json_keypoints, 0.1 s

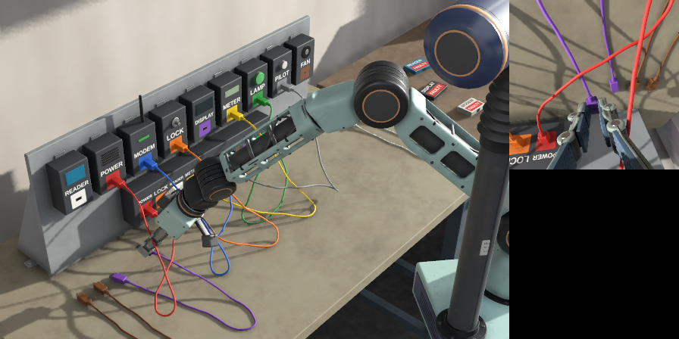R 271 684 90, 33 49 -81, -83 55 0, 15. Base. Camera -1042 616 1209, 81 -10 -58, -12 -99 0
{"arm": {"points": [231.6, 625.0, 186.6, 285.2, 674.5, 89.7, 256.3, 693.6, 89.7]}, "base": [0.0, 0.0, 0.000]}

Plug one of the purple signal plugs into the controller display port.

{"arm": {"points": [209.4, 592.8, 223.4, 256.8, 644.7, 125.7, 240.3, 656.1, 125.8]}}
